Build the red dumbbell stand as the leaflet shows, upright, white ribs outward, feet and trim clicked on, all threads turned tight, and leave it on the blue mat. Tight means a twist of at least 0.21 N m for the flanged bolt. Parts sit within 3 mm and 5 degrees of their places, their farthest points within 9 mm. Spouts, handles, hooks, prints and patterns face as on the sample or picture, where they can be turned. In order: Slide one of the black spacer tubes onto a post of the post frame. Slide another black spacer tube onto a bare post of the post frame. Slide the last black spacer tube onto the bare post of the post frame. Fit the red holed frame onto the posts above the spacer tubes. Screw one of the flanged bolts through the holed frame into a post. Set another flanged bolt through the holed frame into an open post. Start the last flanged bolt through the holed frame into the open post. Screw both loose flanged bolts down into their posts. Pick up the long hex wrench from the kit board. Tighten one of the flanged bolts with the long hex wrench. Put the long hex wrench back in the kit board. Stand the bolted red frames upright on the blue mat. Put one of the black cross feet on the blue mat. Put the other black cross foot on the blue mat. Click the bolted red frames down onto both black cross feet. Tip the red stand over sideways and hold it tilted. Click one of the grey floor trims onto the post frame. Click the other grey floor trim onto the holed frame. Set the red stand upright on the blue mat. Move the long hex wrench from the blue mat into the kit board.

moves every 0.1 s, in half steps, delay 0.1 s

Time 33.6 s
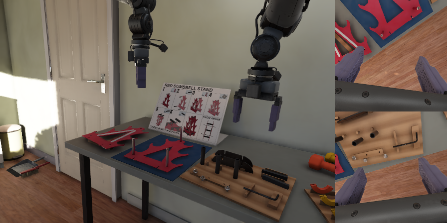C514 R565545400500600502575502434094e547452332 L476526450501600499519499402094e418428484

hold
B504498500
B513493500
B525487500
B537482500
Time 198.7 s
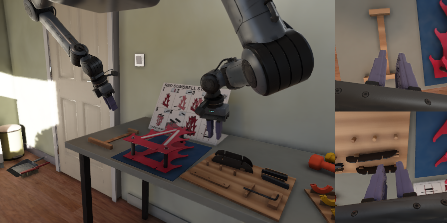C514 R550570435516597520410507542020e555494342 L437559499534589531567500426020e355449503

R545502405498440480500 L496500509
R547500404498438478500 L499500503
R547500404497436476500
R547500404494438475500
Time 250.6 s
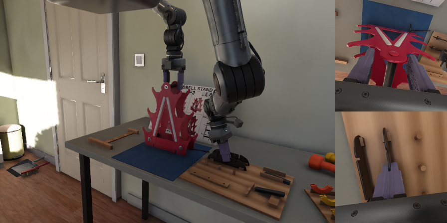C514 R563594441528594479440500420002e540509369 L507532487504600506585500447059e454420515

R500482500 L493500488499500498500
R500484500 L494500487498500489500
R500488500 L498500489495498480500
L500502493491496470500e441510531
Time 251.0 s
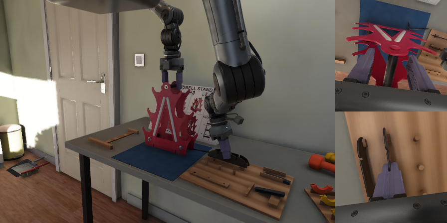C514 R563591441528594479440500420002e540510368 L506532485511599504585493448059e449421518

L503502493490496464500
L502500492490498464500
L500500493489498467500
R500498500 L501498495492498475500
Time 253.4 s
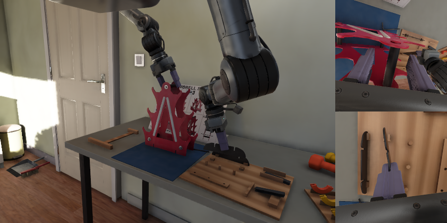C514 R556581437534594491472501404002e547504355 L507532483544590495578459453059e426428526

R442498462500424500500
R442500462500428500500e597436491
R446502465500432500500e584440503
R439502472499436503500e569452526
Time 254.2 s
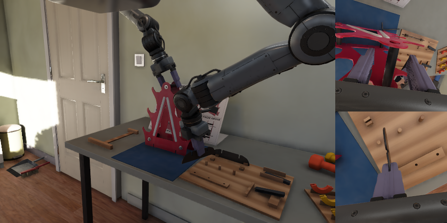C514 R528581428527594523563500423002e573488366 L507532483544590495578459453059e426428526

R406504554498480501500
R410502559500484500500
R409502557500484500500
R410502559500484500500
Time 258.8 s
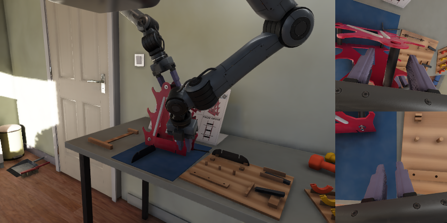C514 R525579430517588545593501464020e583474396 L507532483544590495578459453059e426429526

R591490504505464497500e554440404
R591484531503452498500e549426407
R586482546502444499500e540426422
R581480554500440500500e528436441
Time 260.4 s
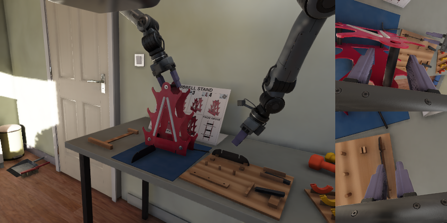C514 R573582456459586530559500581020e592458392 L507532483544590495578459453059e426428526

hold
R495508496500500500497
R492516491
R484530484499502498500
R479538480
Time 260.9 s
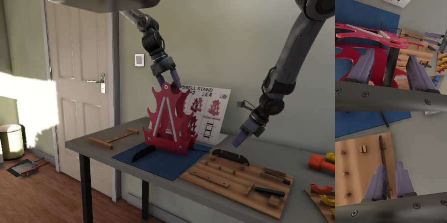C514 R572584454460586530559500580020e591460392 L507532483544590495578459453059e426428526

R478540490500502500500
R483538503
R486528508
R491518508
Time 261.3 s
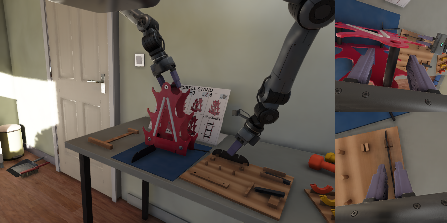C514 R568593453460587530560500580017e588466394 L507532483544590495578459453059e426428526

R495510503
hold
R500500500
hold
R500500500500500500483
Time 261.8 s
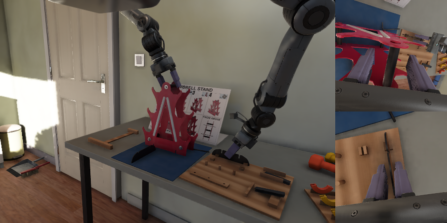C514 R567594454460587530560500580017e587467394 L507532483544590495578459453059e426428526

R500496500
R500492500
R503488501
R503484501
R500486500
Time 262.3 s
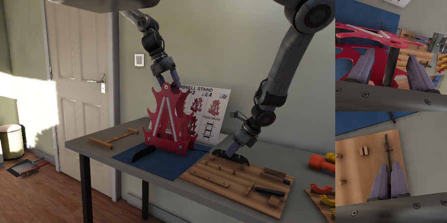C514 R567592454460587530561500580003e589465394 L507532483544590495578459453059e426428526

R498488501
hold
hold
hold
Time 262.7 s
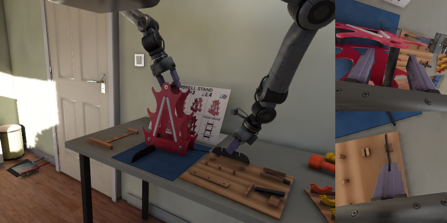C514 R567591454460587530560500580002e589464393 L507532483544590495578459453059e426428526

R500488500
R500476500
R501466497500504500500
R494460494500508500500
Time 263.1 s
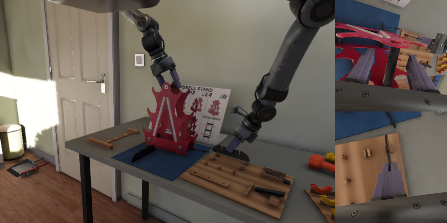C514 R567587454460587530561500579002e591461391 L507532483544590495578459453059e426428526

R486470488500518500500
R473484479500530500500
R460492468501544502500
R452494459501554502500
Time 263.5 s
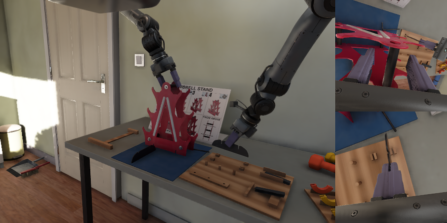C514 R562581450467587537574500567002e593459380 L507532483544590495578459453059e426428526

R441496449500560500500
R433498443500564500500e489520443
R428500438500568500500e482532455
R430500437500568500500e474544464
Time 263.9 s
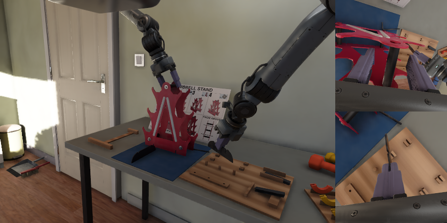C514 R549581439487587548597500526002e591464367 L507532483544590495578459453059e426428526

R428500446502564499500e467556480
R426502458502558499500
R422504486500550500500
R416504516500544500500
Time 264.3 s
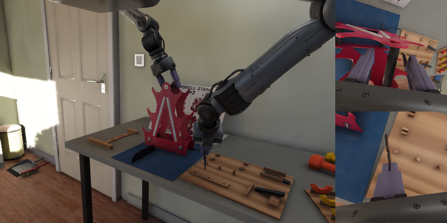C514 R533581428510587549598500479002e582478366 L507532483544590495578459453059e426428526

R413506538500536500500
R415506549500528500500
R425510550501522497500
R437516543502518499500
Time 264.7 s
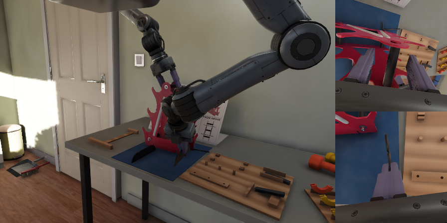C514 R514582436522587544589501454002e566495378 L507532483544590495578459453059e426428526

R455532530500514500500
R475544517500508500500
R490540506
R498528501500500500500
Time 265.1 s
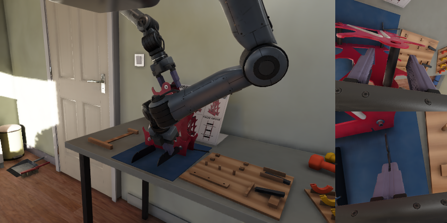C514 R506590442527587542584500446002e556502381 L507532483544590495578459453059e426428526

R501514502
hold
hold
hold
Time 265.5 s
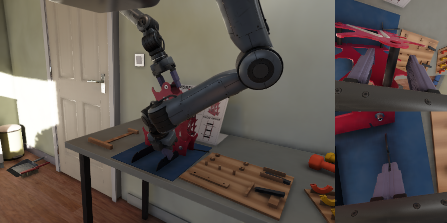C514 R506593442527587542584500446002e555502381 L507532483544590495578459453059e426428526

R500502500503500498500
R500504500507500496500
R500506500
R502506499
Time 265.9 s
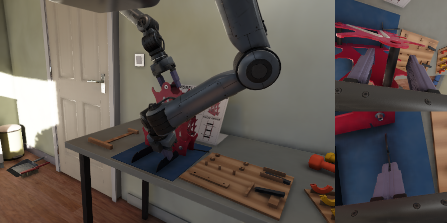C514 R505594442528585544584500446002e554503383 L507532483544590495578459453059e426428526

R502506499
hold
hold
R502504499503500498518
hold
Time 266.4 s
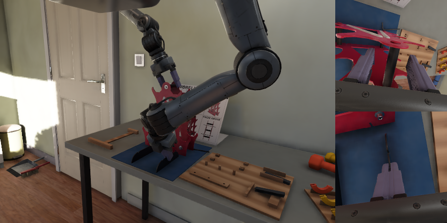C514 R505594442527585544584501446002e554503382 L507532483544590495578459453059e426428526

hold
hold
hold
hold
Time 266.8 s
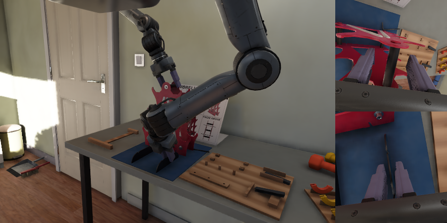C514 R506594441528585545584501446020e554503382 L507532483544590495578459453059e426428526

R497494499
R494486494
R490468487
R489444481
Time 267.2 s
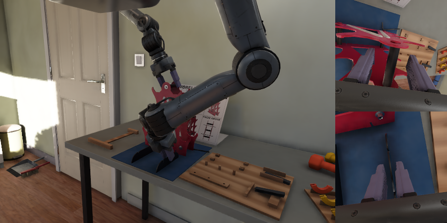C514 R504591440528585545584501446020e554502384 L507532483544590495578459453059e426428526

R493438481
R507450484502500503500
R525470483507502508500e539478495
R547492477510502513500e561468449
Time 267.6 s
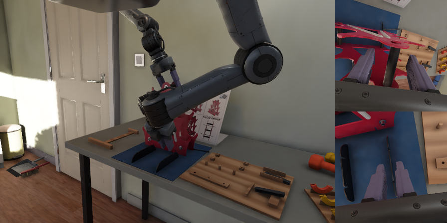C514 R506580436525585547584505446020e560499388 L507532483544590495578459453059e426428526

R563506473514500520500e576454401
R580514466518500526500e581434390
R581514463519500528500
R570512469517498525500
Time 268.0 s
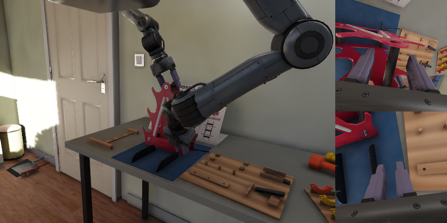C514 R522582429512581557581526447020e576486368 L507532483544589495578459453059e426428526

R553510475511498519500
R534506482507500512500
R518504491504500507500
hold
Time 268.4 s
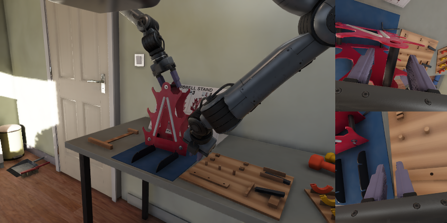C514 R530583425503578563578537450020e581479362 L507532483544590495578459453059e426428526

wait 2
L500500500500500500460
L500500500500500500460
L500500500500500500460
hold
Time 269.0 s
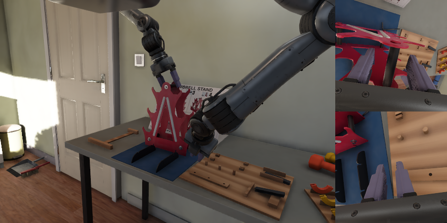C514 R530583425503578563578537450020e581479362 L507532483544590495578459453053e426428526

L500500500500500500460
L500500500500500500469
hold
hold
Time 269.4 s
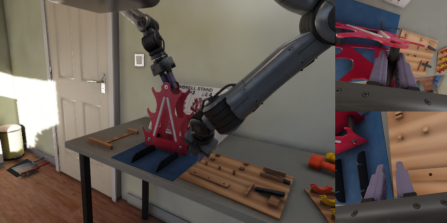C514 R530583425503578563578537450020e581479362 L507532483544589495578459452015e426428526

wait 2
L500498500
L500494500
L500482500
L500468500
L503454501
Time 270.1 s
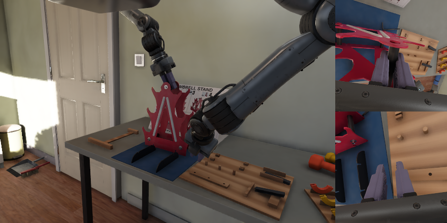C514 R530583425503578563578537450020e581479362 L506531483543590495578460453015e426427526

L504448500e493462500
L497442490
L491450477
L486468464
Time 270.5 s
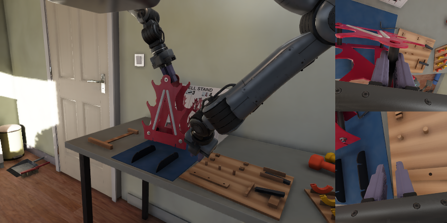C514 R530583425503578563578537450020e581479362 L506521481544590496578460453015e426420526

L483482452499502498500
L480488444
L478492441e529504494
L477494442e535504493
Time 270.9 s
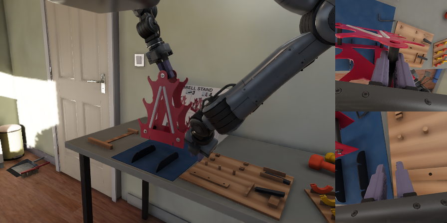C514 R530583425503578563578537450020e581479362 L502519470544590496578459452015e431421525

L477494442497502499500e534498491
L478496443497504499500e538498489
L477496446
L481494453
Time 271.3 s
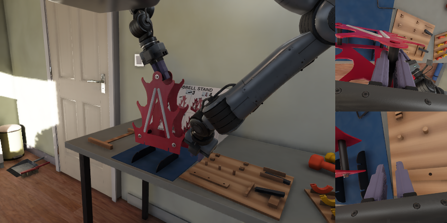C514 R530583425503578563578537450020e581479362 L497520457545589495577459451015e440422522

L486494464
L490496476
L491496485
L494494490
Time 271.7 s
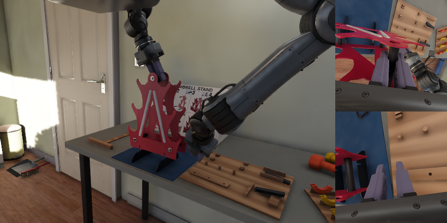C514 R530583425503578563578537450020e581479362 L495521450545589495577459451015e446424519

hold
hold
hold
hold
